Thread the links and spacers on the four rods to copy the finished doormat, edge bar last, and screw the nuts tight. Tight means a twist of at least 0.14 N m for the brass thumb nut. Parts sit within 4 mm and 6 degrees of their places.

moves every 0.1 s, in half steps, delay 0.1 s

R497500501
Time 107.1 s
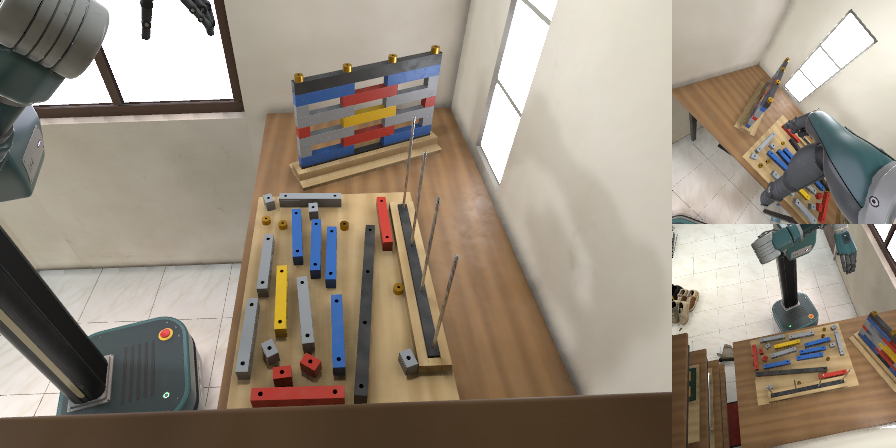C544 R416573464500600500596500529096t515488623i521606624m504606625r487607622l472604602e413539377

hold
Ri501500500r500489501l500498501
Ri502500500m501500500r500458494l502476507
Rm502500500r502437467l506446496
Rm502500500r503451448l507440468
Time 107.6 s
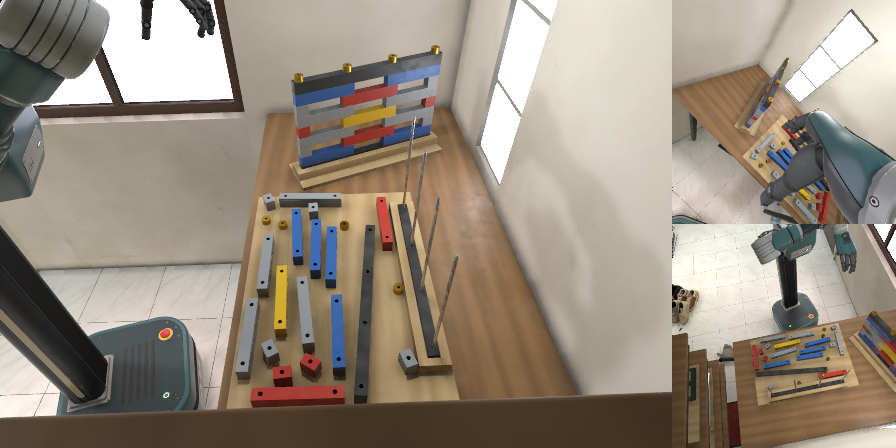C544 R416573464500600500596500529096t515488623i523605624m505606625r488560612l474575609e413540377

Ri501500500r502479458l505463455
Rl501490466
hold
Rr500500498l500502495
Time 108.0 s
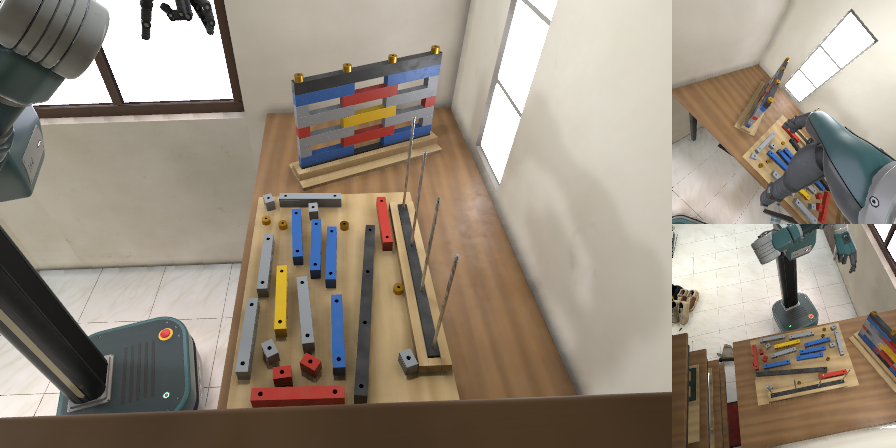C544 R416573464500600500596500529096t515488623i524605624m506606625r490539570l478538563e413540377

R496494503r500500498l500501497
R496484503r500500498l501500498e500486500
R496470503r500500498e502470501
R496456503e502458501
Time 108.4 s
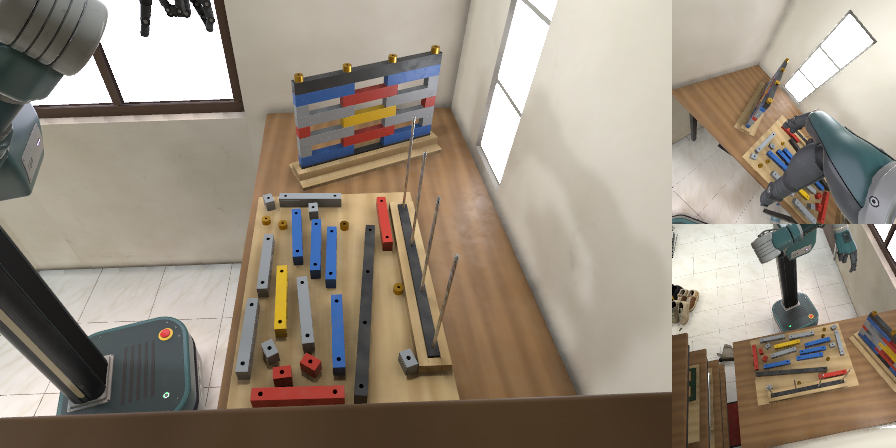C544 R416570464500600500596500529096t515488623i524605624m506606625r490539568l479539560e412536377

R497446501e500454500
R497446501r500501499e498454499
R497452501e500456500
R496456503e500458500
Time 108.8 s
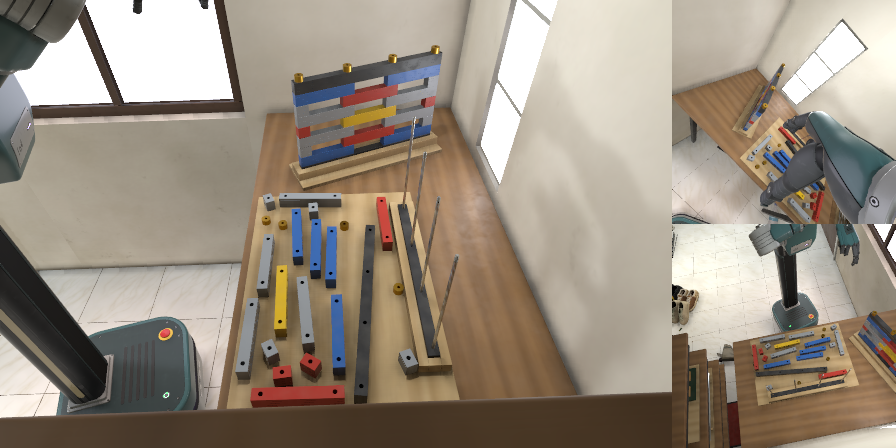C544 R416559464500600500596500529096t515488623i524605624m506606625r490540567l479539560e412527377

R496460503e502460501
R496458503e502460501
R497458501e502458501
R497456501e500456500
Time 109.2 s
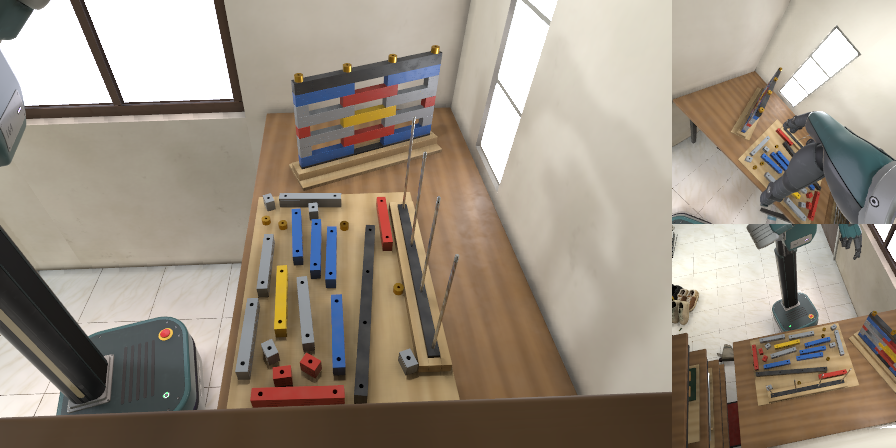C544 R416550464500600500596500529096t515488623i524605624m506606625r490540567l479539560e412518377

R496458503e500458500
R496462503e502462501
R496472503e505466498
hold
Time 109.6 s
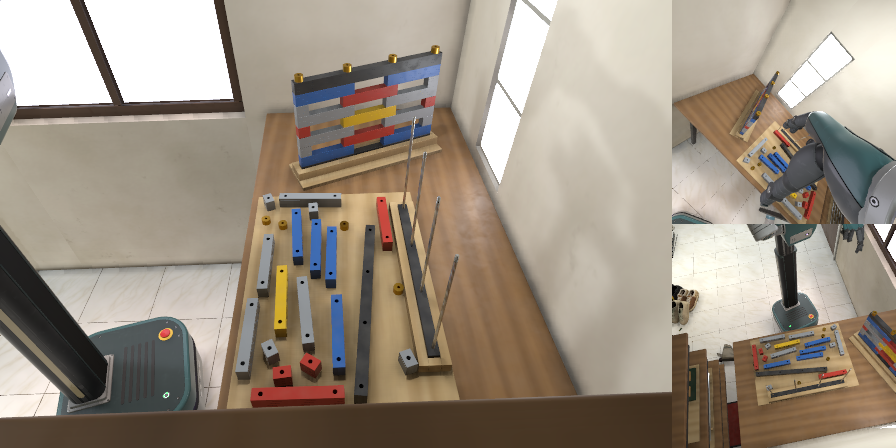C544 R416543464500600500596500529096t515488623i524605624m506606625r490540567l479539560e412510377

hold
hold
hold
hold
hold
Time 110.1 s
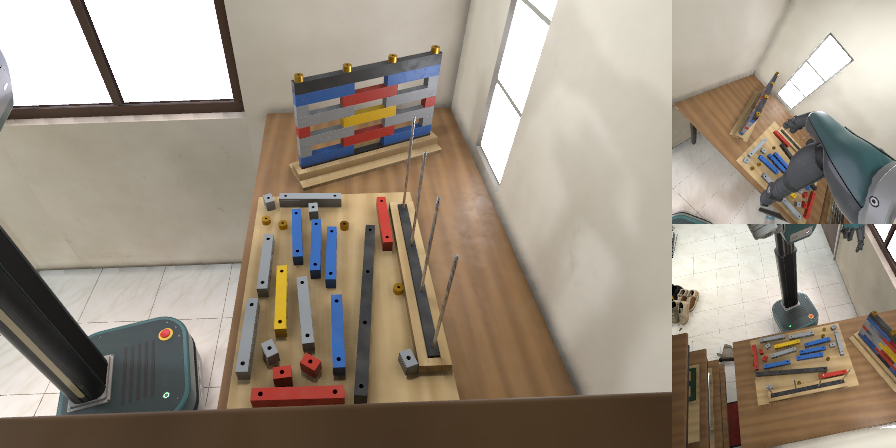C544 R416543464500600500596500529096t515488623i524605624m506606625r490540567l479539560e413509377

B506501498
B515503494
B526505489
B536506485
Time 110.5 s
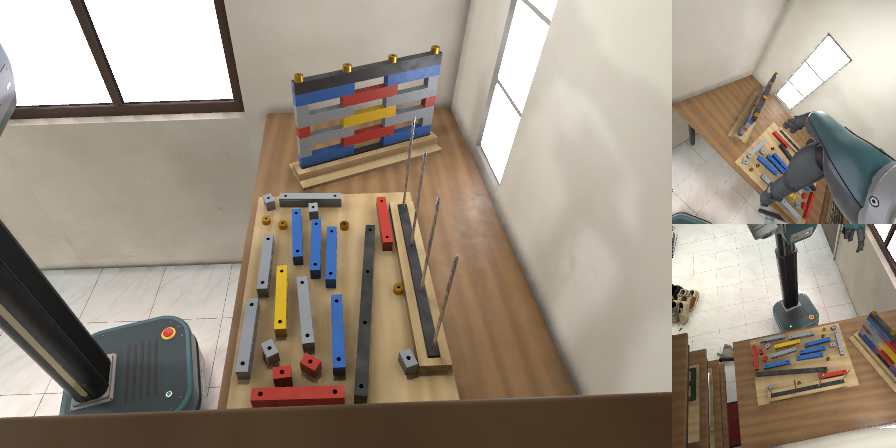C544 R420542464500600500596500528096t515488623i524605624m506606625r490540567l479539560e417509378

B544507482
B548507480
B549508480
B547508480
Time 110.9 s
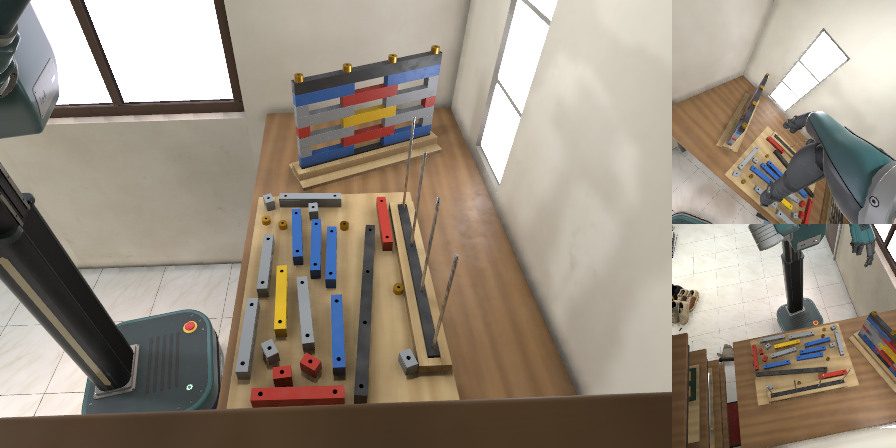C544 R442543468500600500597500522096t515488623i524605624m506606625r490540567l479539560e432509381

B542507482
B535505485
B527504489
B517503493
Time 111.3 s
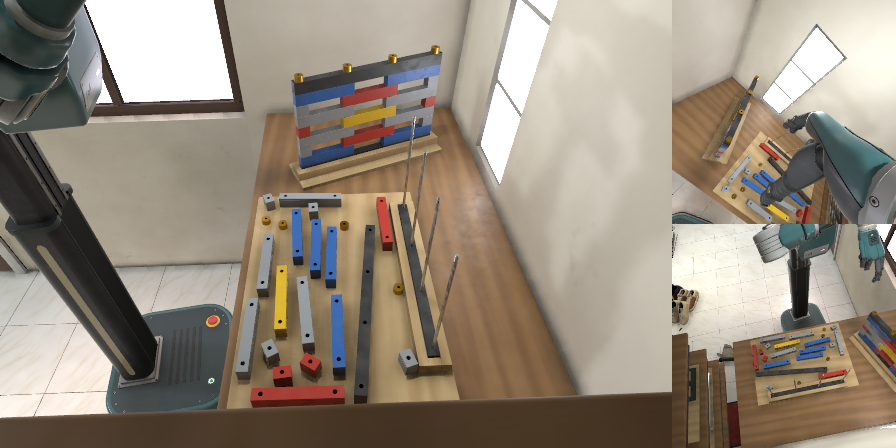C544 R458543469500600500598500518096t515488623i524605624m506606625r490540567l479539560e444509382

hold
hold
hold
hold
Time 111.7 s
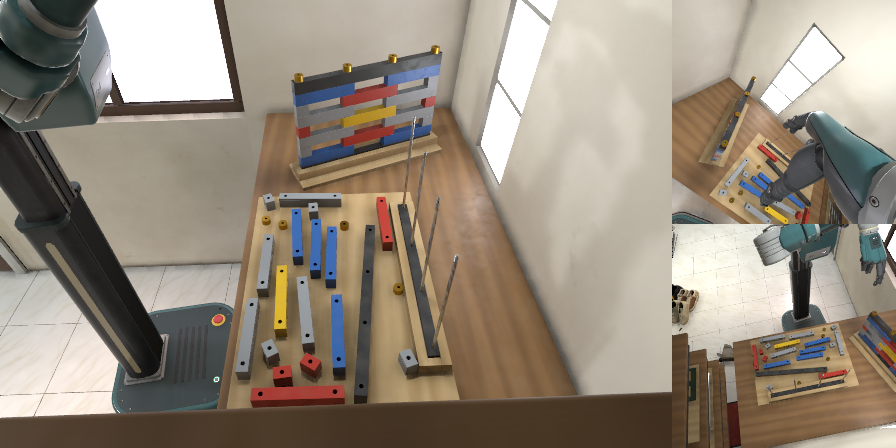C544 R458542468500600500598500518096t515488623i524605624m506606625r490540567l479539560e446509382

hold
hold
hold
R495498502
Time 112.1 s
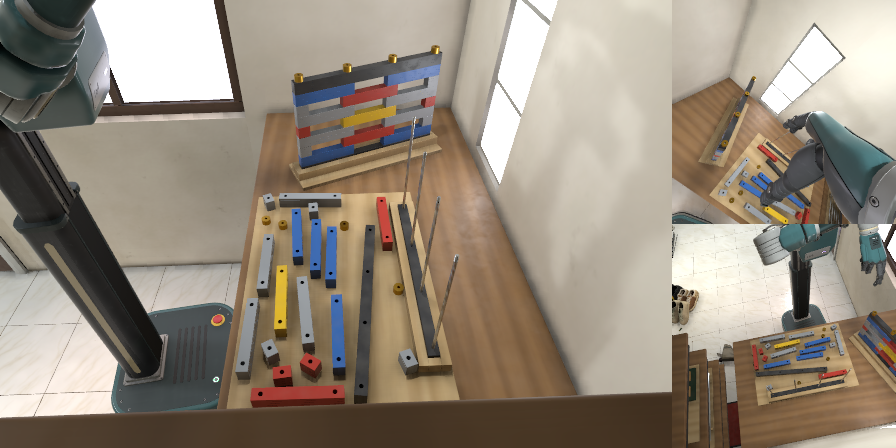C544 R460543469500600500598500518096t515488623i524605624m506606625r490540567l479539560e446509383

hold
hold
hold
R498502504
R493504508503498504500
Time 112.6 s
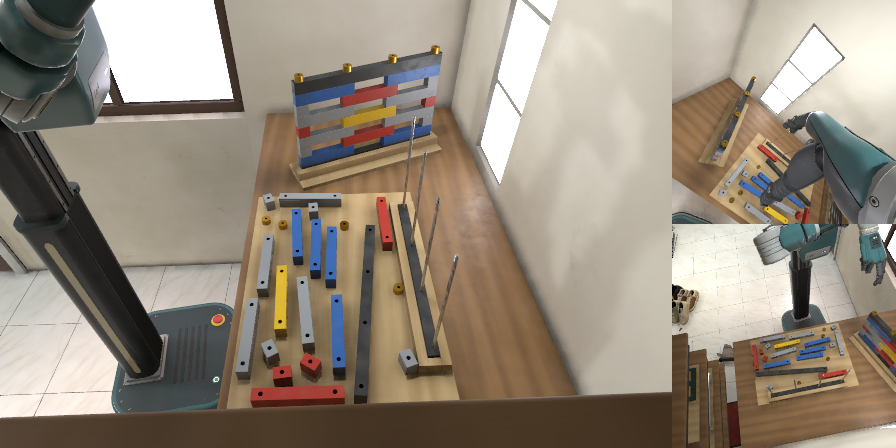C544 R459543469500600500598500517096t515488623i524605624m506606625r490540567l479539560e446509383

R490510515508498507500
R483516523514496512500
R476522530518496517500
R471526536521494523500
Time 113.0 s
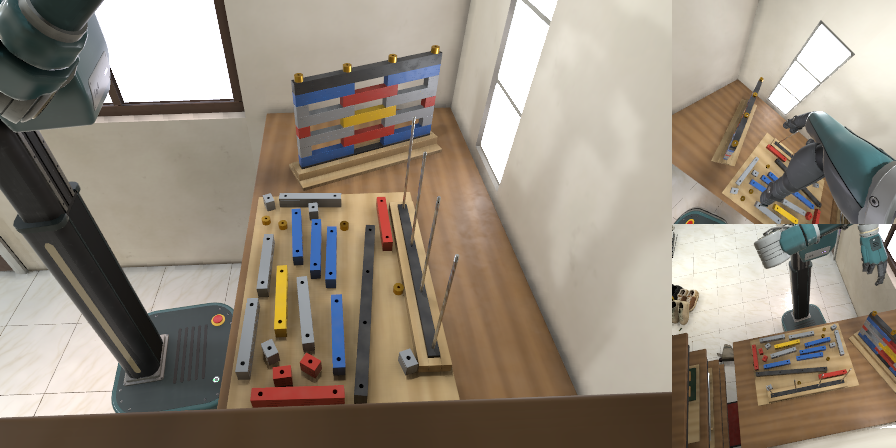C544 R456546473492599509598506520096t515488623i524605624m506606625r490540567l479539560e448512383

R462528543527494529500
R455528548534494534500e528544495
R447526551537496541500e528550495
R439518553539498549500e530558496
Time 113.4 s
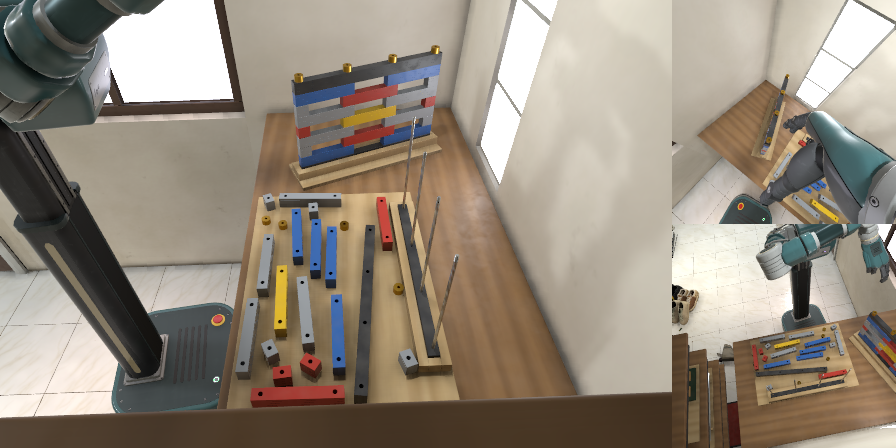C544 R447551483468590529593524527096t515488623i524605624m506606625r490540567l479539560e454521382

R433508552543500555500
R429496550545500564500
R429484545545502571500
R433468538547506581500
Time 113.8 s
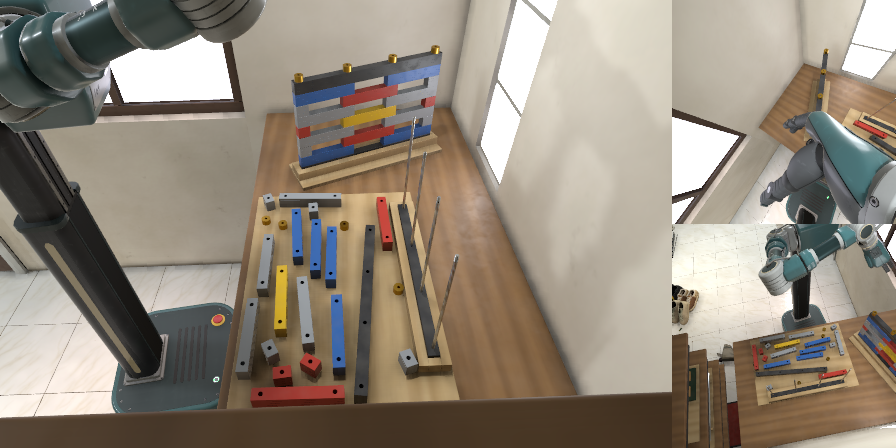C544 R432549494436556552576552539096t515488623i524605624m506606625r490540567l479539560e460536381

R441452529545510593500e522596485
R453442520541512605500e516598488
R470436513534514617500e510598490
R492436510524516630500e507598492
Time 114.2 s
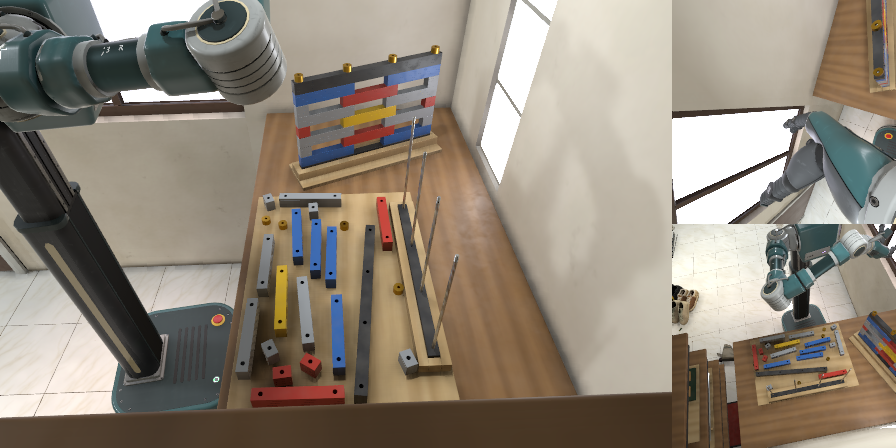C544 R422535499426486566532579553096t515488623i524605624m506606625r490540567l479539560e464555379

R518440505517514639500e500596491
R544452499510510647500
R567468494507506652500
R585490490505502656500
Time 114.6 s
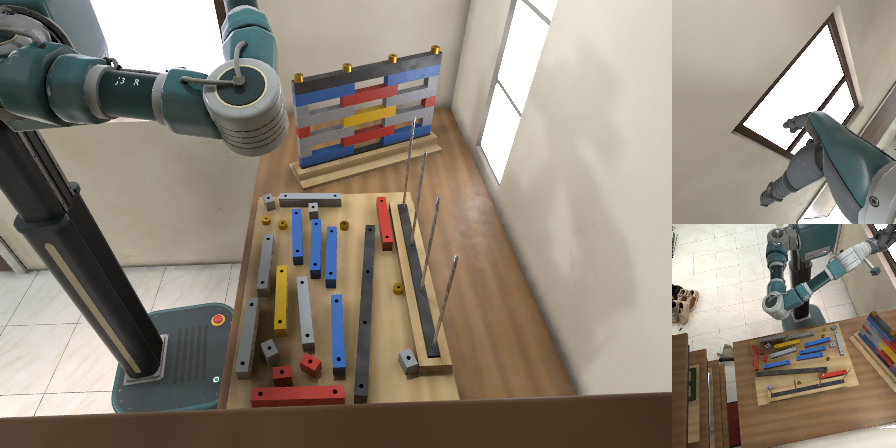C544 R433523499481428566455567560096t515488623i524605624m506606625r490540567l479539560e463573377

R600514489507500657500
R608542486509498658500
R610572483511496659500e467596493
R603598479513496658500e463588489
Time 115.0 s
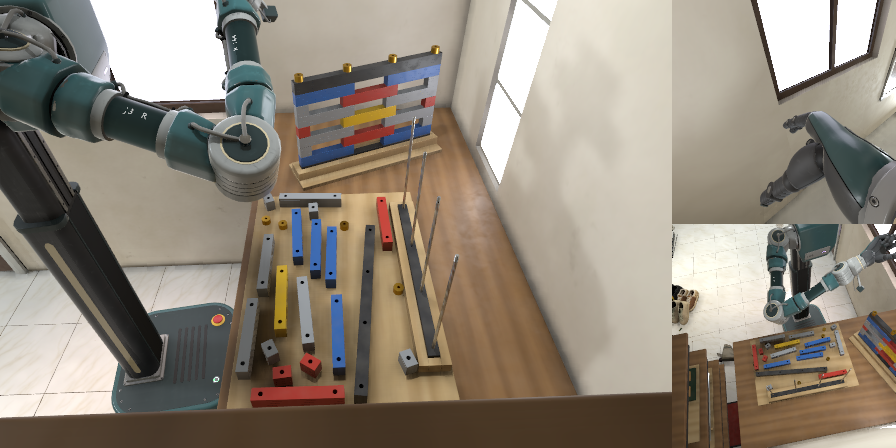C544 R458531495558448563421486560096t515488623i524605624m506606625r490540567l479539560e458591375

R591620475516500653500e459584487
R576642474518504649500e454582488
R562656470519510643500e452574487
R545662463518518633500e451568485
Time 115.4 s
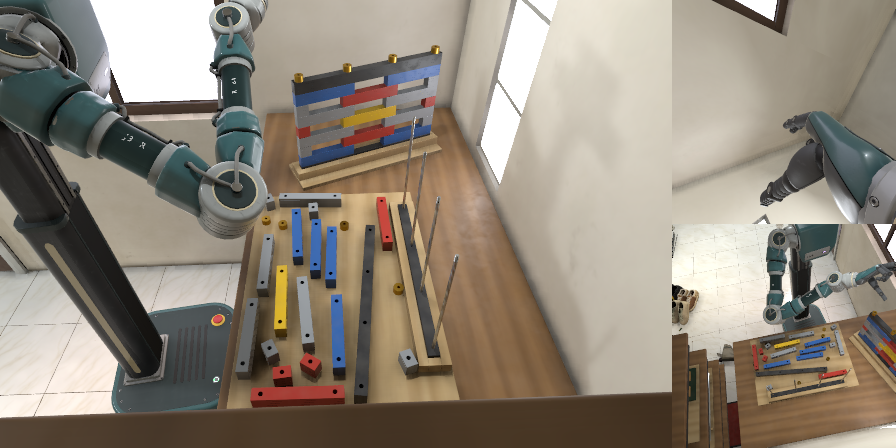C544 R476561489578519560478418553096t515488623i524605624m506606625r490540567l479539560e449607372

R530666455516526623500e450562484
R515664449512532614500e451554482
R501658444507536602500e451548482
R491650438502538592500e452542480
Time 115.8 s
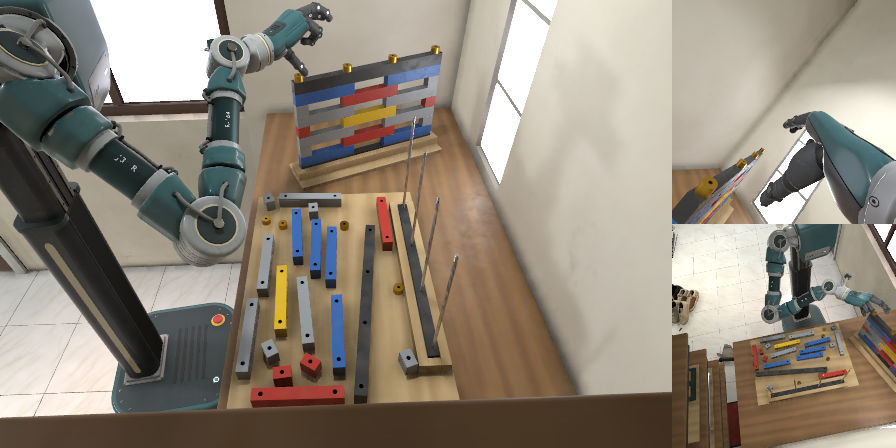C544 R480596478552568552555427541096t515488623i524605624m506606625r490540567l479539560e439619369

R483638431498540581500e454536479
R481626423491540570500e457530479
R485612416482538557500e460524478
R493598409476534544500e463518475
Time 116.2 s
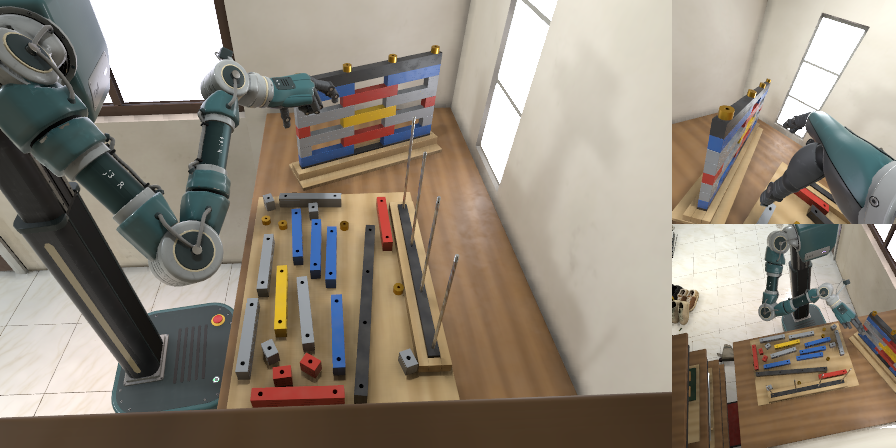C544 R476623462523590538592467522096t515488623i524605624m506606625r490540567l479539560e429626364

R500582404472530535500e468512475
R504568402468524528500e472508476
R505554404468518521500e477504476
R504542413468514517500e482502479
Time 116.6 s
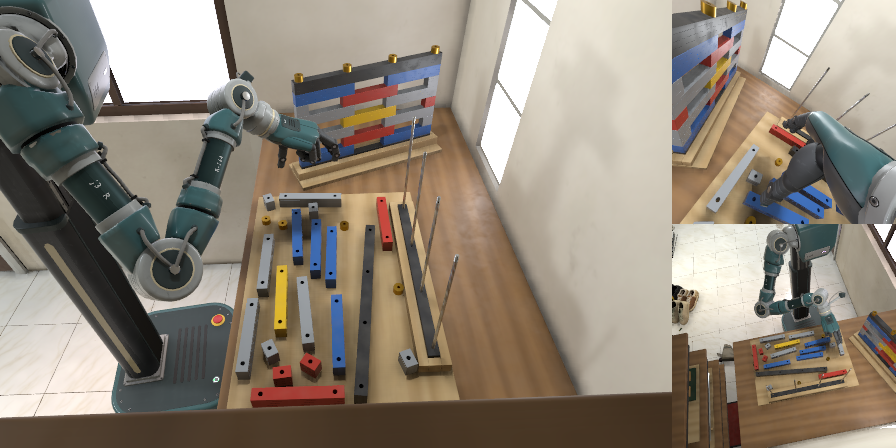C544 R476639441507598516599491509096t515488623i524605624m506606625r490540567l479539560e423628359

R504530427473510512500e486500483
R503522445481508510500e489500487
R500514463487506507500e491500491
R499506481492502502500e497498496
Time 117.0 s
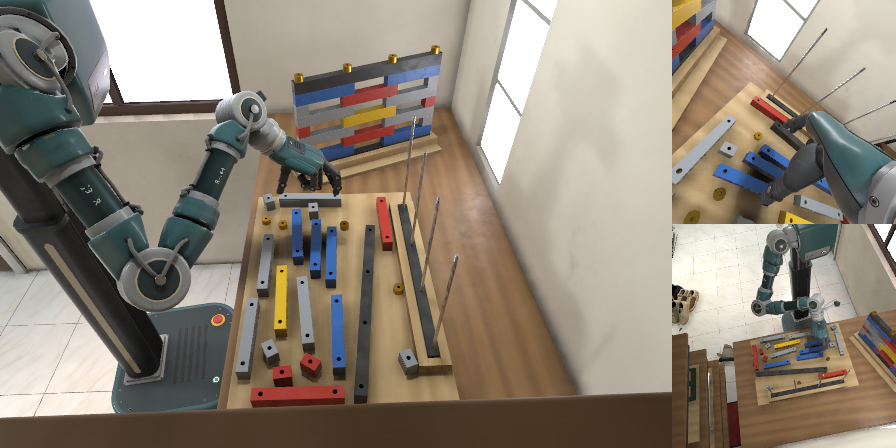C544 R476644428500600502600500503096t515488623i524605624m506606625r490540567l479539560e420628356

hold
hold
R498498504500500500500
hold
R495502502499500497500t500505501i500492501m500495500
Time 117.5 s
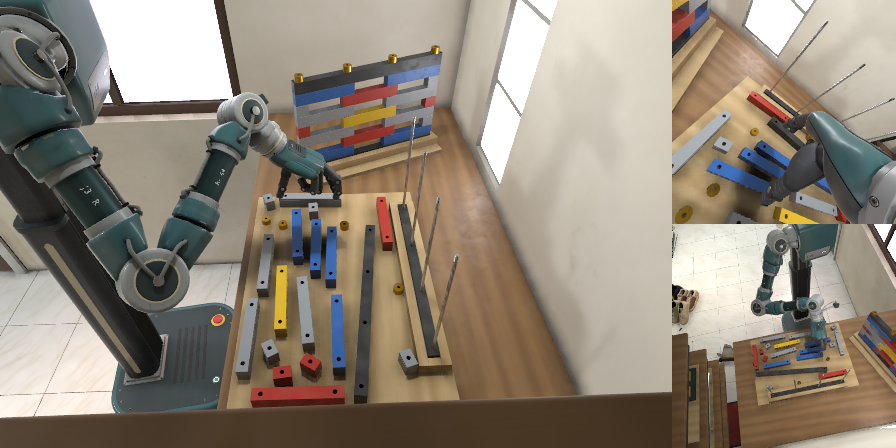C544 R476644427500600500600500503096t515488623i524605624m506606625r490540567l479539560e420628356

R486508504499498493500t500510501i500486501m500489500
R477516505502498485500t500511501i500486500m500488500
R468524508502496476500t500513500i500489500m500488500
R464532507503496470500t500512500i500488500m500488500
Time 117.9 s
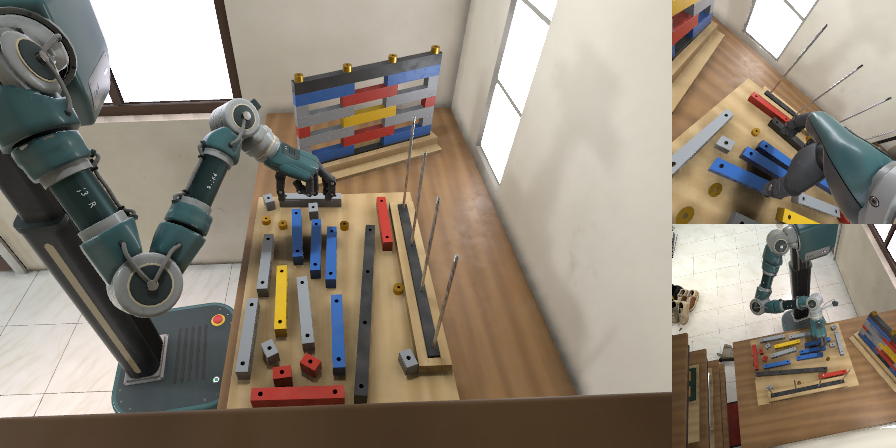C544 R473647428510600501599490505075t515501624i524589625m506593625r490540567l479539560e415630353

R464536507502494467500t500512500i500487500m500488500
R465542510503494470500t500513500i500488500m500488500
R467552509502494476500t500511500i500489500m500488500
R475558509502496485500t500510500i500495500m500489500
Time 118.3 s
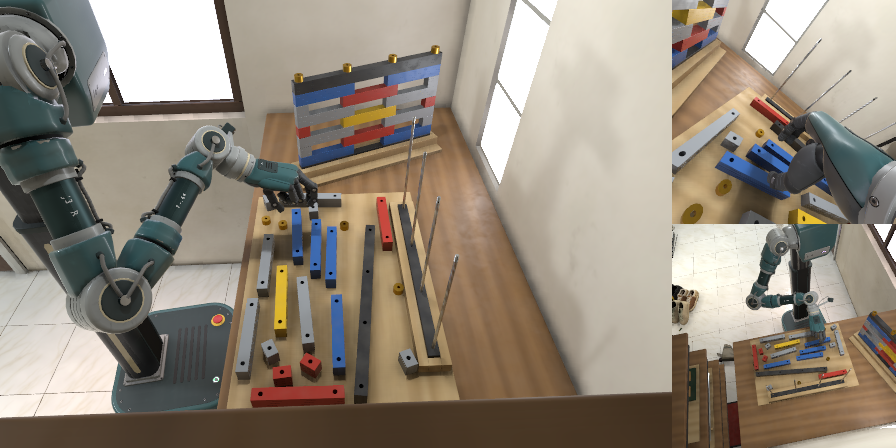C544 R467656429530595503595470508043t515517624i524573625m506577625r490540567l479539560e402632348

R487554507t500508500i500497500m500495500
R495540504t500503500i500499500m500496500
R498522504t500499500m500499500
R497506501t500505499i500496499m500496499r500500499l500501499
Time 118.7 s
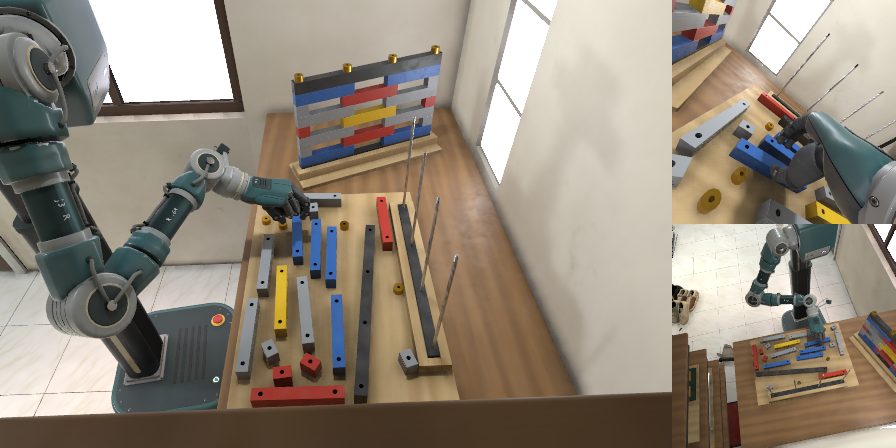C544 R466665430533594504594467509033t515522624i524570625m506570625r490540567l479539560e398633348

Rt500501500i500499500m500499500l500501500
Rt500504500i500498500m500498500
Rt500499500i500502500m500501500
hold
R498498504e506496497
hold
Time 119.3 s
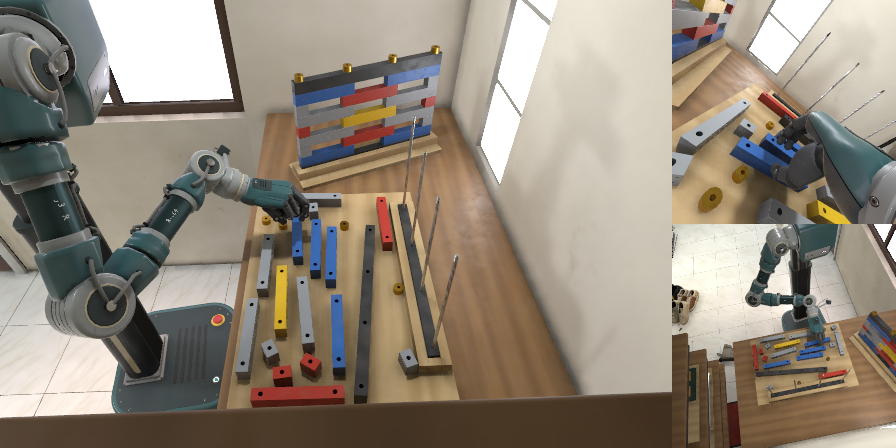C544 R466665430532595504594467509030t515524624i524569625m506569625r490540566l479540560e398632347

hold
hold
R502512501
R504526500
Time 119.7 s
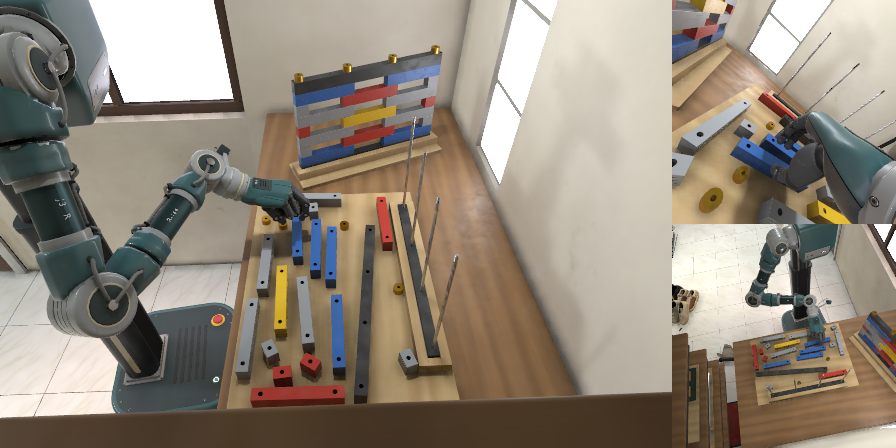C544 R466665430533594504594467509031t515524624i524570625m506569625r490540566l479540560e399632347

R506540501
R506542501t500502500i500499500m500498500
R504534500t500504500i500496500m500496500
R502524501t500504500m500496500
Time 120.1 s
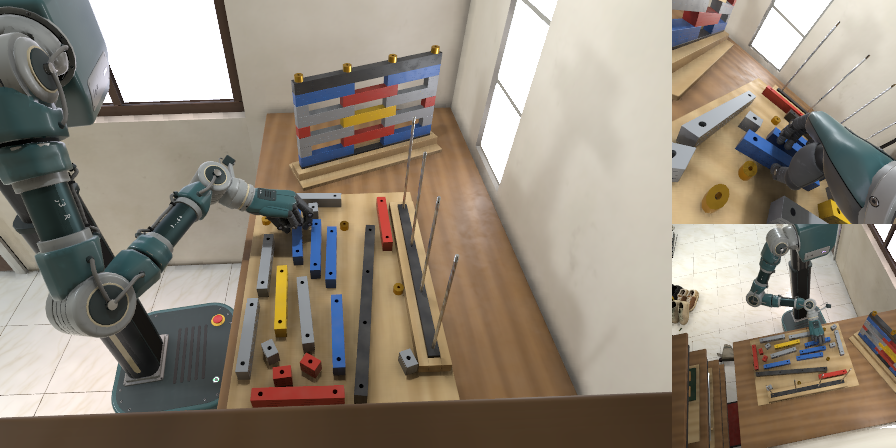C544 R468673430532595504594467509027t515526624i524568625m506567625r490540566l479540560e398633348

Rt500504500i500496500m500496500
Rt500499500i500496500m500496500
Rt500498500m500496500
Ri500496500m500501500
R497500501t500505499i500499500m500499499
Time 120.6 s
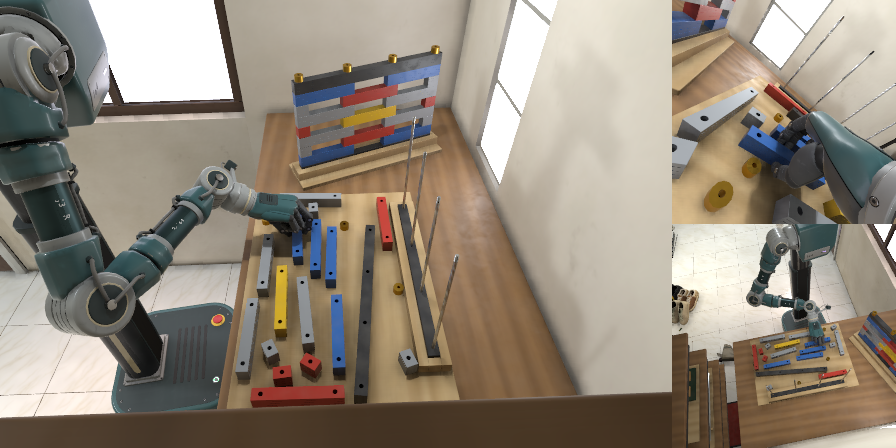C544 R468675430532594504594467509022t515526624i524563625m506563625r490540566l479540560e397633348

Rt501512498i499497499m500496498r500501498l500500498
R497498501t501517496i499494498m500492497r500500497
R495482502i499493497r500500497l501500497
R495460502t501516495i499491497m500491497r500500497e509492491
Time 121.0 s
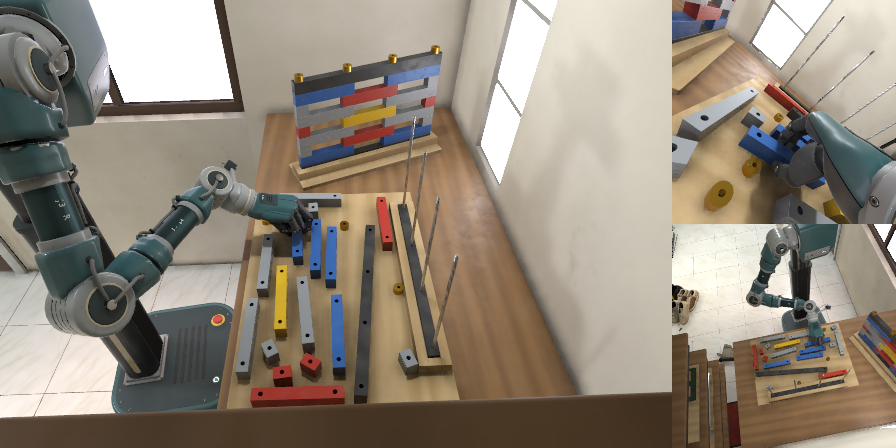C544 R468675430532595504594467509019t515529624i524563625m506563625r490540564l479540558e397633348

R500436500i499492498r500500497l501501498e520490493
R512418502r500500497l500500498e530490496
R534410505501502503500i499493498r500500497l500500498e545490509
R553410507e560488519
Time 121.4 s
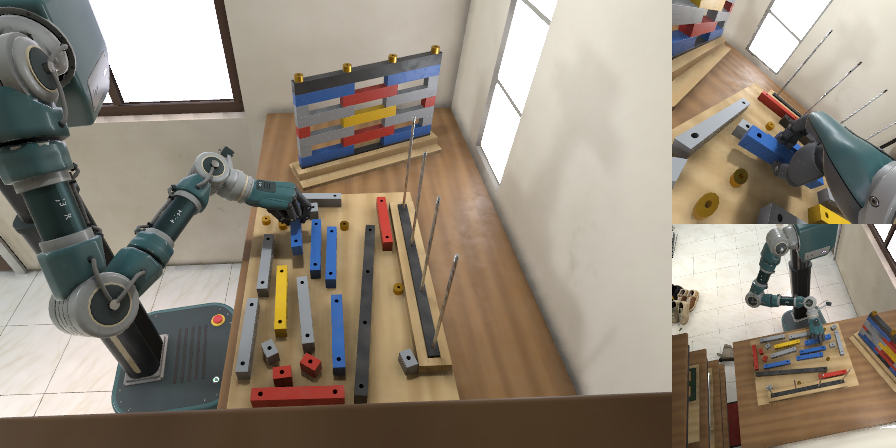C544 R469661430532595504594467509018t515529624i524562625m507562625r490540560l479540555e403631348

R567412507500502504500r500501497l500501498e569488524
R570412506500502504500e571484528
R571412505498504504500e575478530
R570412506r500501499l500501498
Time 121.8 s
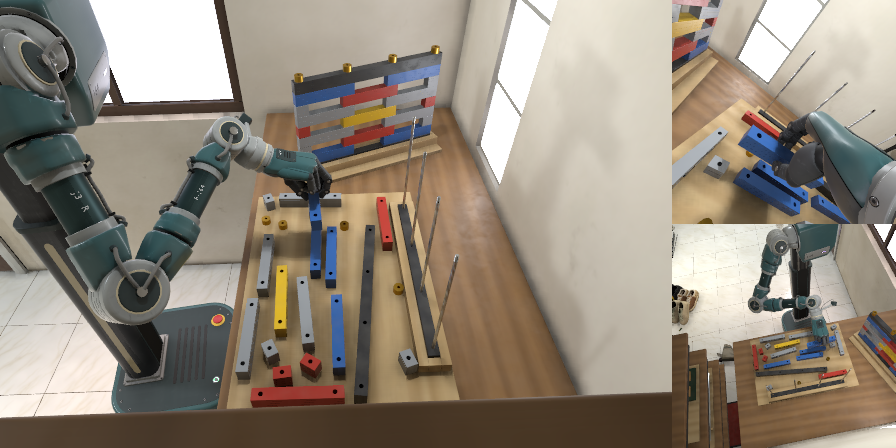C544 R483643431529596503595471507018t515529624i524562625m507562625r490541557l478541553e418628354

R570414506499502502500
R570414506500502504500
R571412505500502504500i499494498r499501499
R570412506501502503500
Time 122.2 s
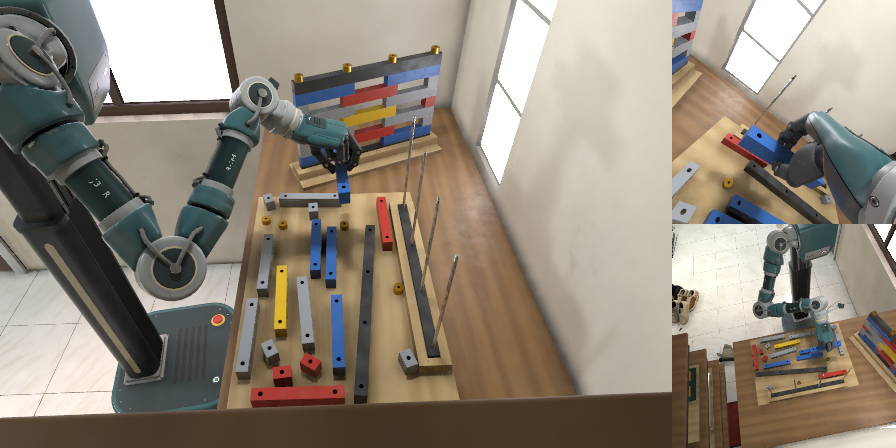C544 R498625432527596502596473505018t515529624i524562625m507562625r490542556l478542551e433622362

R570414506501502503500
R570414506499502502500e565444536
R574418507499502502500e563438535
R578426504499502502500
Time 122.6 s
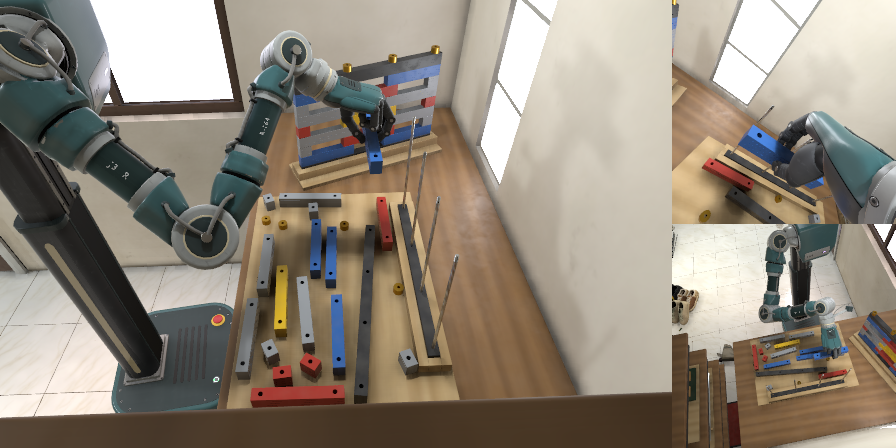C544 R513608433525597502597475504018t515529624i524562625m507562625r490542556l478542551e446611369

R578450504501502503500
R573476504
R554502505
R533514502499500497500
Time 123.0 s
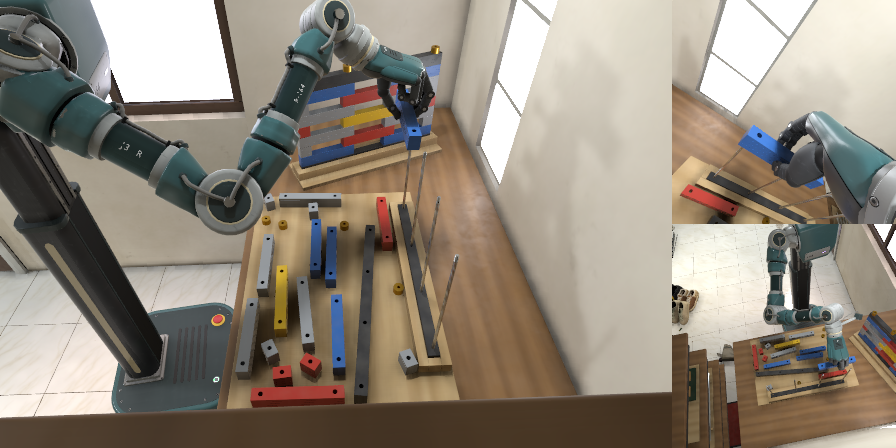C544 R529600433522598502597478503018t515529624i524562625m507562625r490542556l478542551e453603375

R512512502
hold
hold
hold
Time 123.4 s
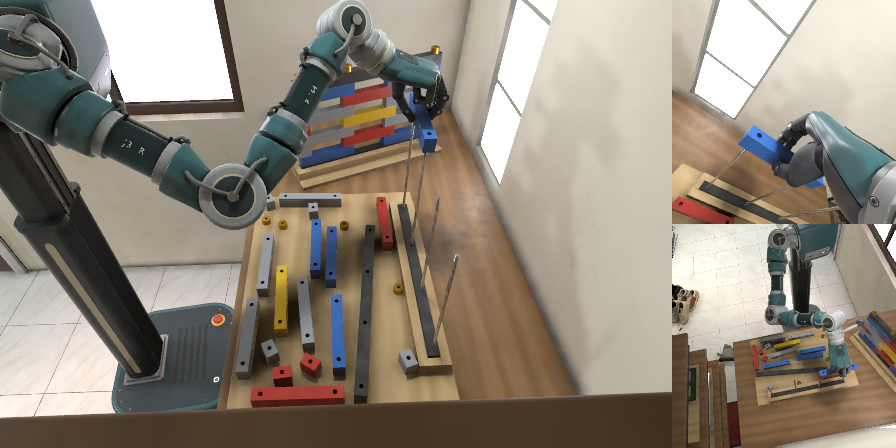C544 R532602433523597502597477503018t515529624i524562625m507562625r490542556l478542551e452604376

R496508503495502497500
R496516503492502498500
R496516503494502499500
R497512501
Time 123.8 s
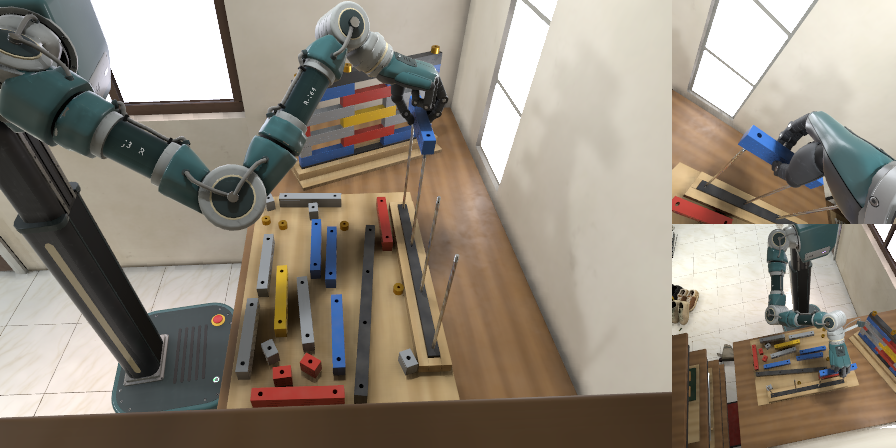C544 R532604433524597498597476503018t515529624i524562625m507562625r490542556l478542551e452605376

R496514503
R496516503
R496516503
R497516501
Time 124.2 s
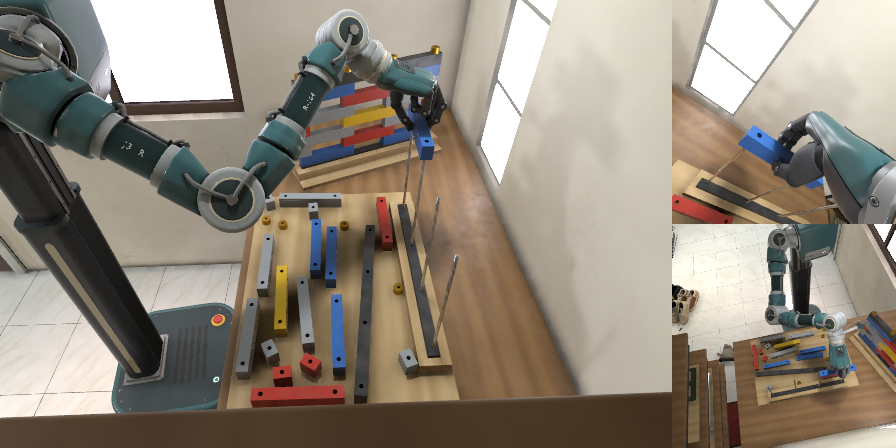C544 R532607433524597498597476503018t515529624i524562625m507562625r490542556l478542551e451606376

hold
hold
hold
hold
Rt502517495m499492497r500501500
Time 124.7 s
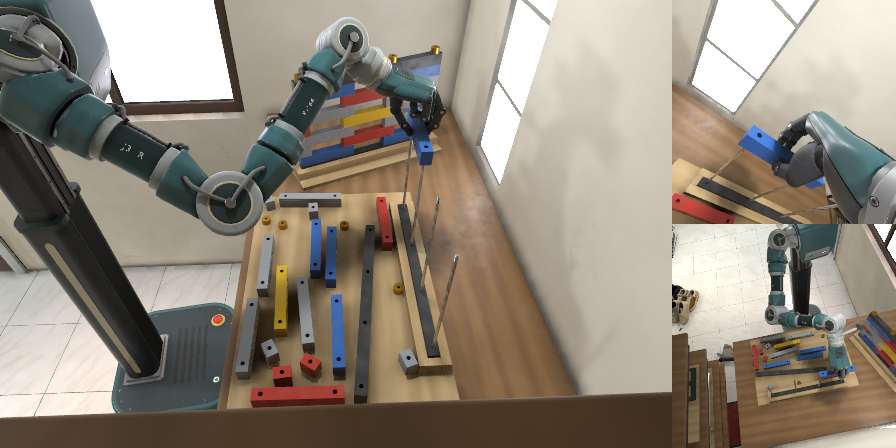C544 R532609433524597498597476503018t515529624i524562625m507562625r490542556l478542551e450607375

R496510503
R496530503
R497556501498500499500
R497578501
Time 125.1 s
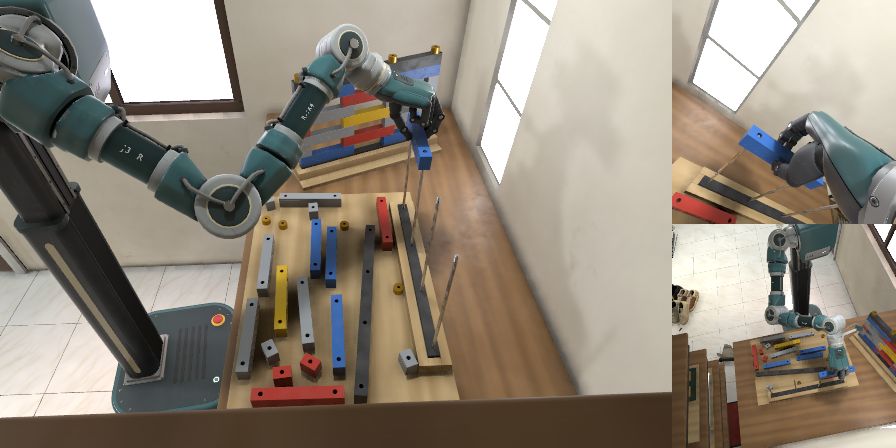C544 R532615433524597497597476503018t515529624i524562625m506562625r490543556l478542551e448610375

R497594501e472532489
R496600503e472532489
R497598501
R497600501
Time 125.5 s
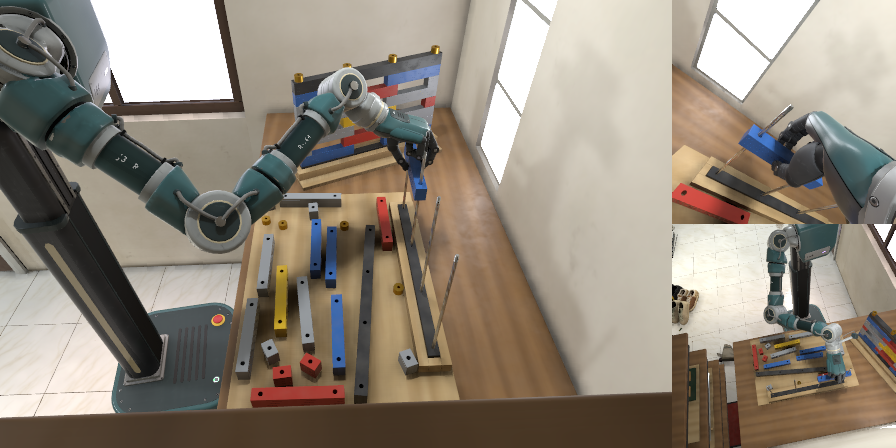C544 R532635433524597497597476503018t515529624i524562625m506562625r490543556l478542551e443617373

R497598501
R496600503
R496594503
R497586501
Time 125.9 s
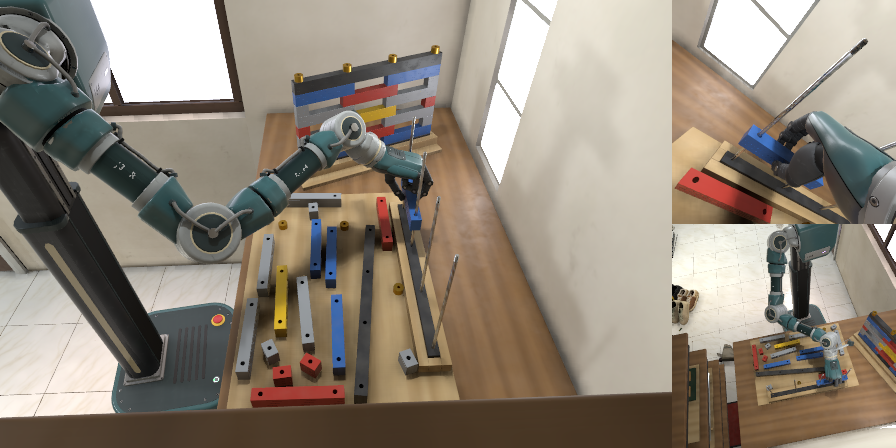C544 R532656433524597497597476503018t516529624i524562625m506562625r490543556l478542551e437623375

R497566501
R496546503
R497524501t501509498i500497500m500496499e499500502
R497510501t500499500i500499500m500499500
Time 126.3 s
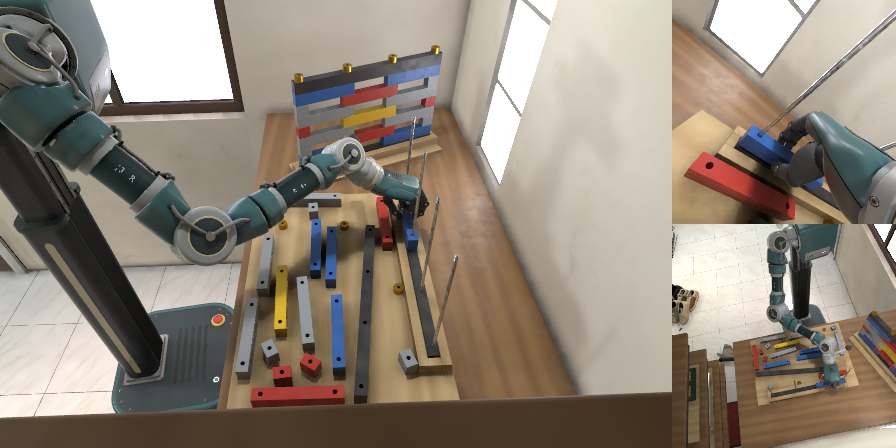C544 R532667434524597497597476503018t516529624i524562625m506562625r490543556l478542551e435625376

R498502499i500501500m500501500
Rt500499500i500502500m500502500
Rt500499500i500503500m500502500
Rt500498500i500503500m500503500
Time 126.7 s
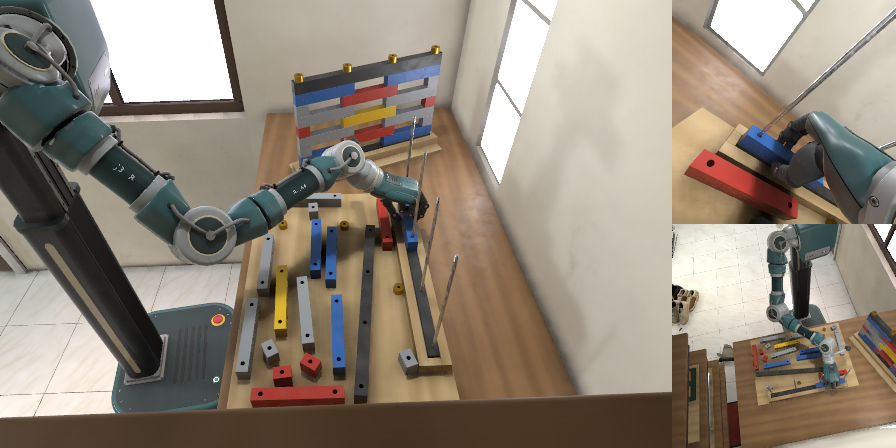C544 R532667433524597497597476503023t515527624i524564625m506564625r490543556l478542551e435625376

Rt500495500i500505500m500506500r500498503l500499503
Rt500496500i500505500r500497504
Rt500498500m500504500r500498507l501498506
Rl500499503
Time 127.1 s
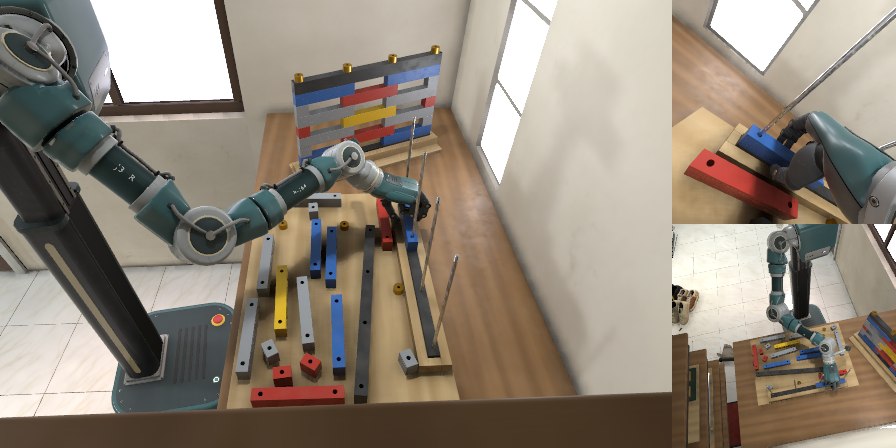C544 R532667433524597497597476503032t515523624i524570625m506570625r490540561l478540555e435625376

R499490502502500505500r500500504l500500503
R501482503500500512500l500500502
R503470504503500520500r500500502
R499462506503500527500
